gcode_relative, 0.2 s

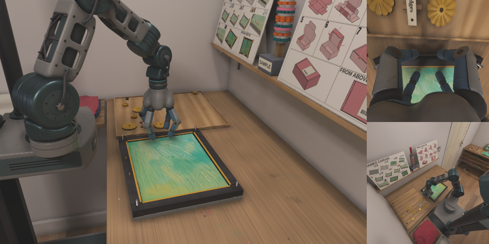R 389 49 51, 0 0 -100, 74 -68 0, 66, tips 0 -43 158, 42 0 157, 0 42 157, -43 0 157. Base. Camera 256 -844 520, 21 87 -44, 97 -23 1

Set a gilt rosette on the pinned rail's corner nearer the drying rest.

G91 G1 X0.1 Y6.2 Z26.2 A0.0 B0.0 C4.0 S66.5
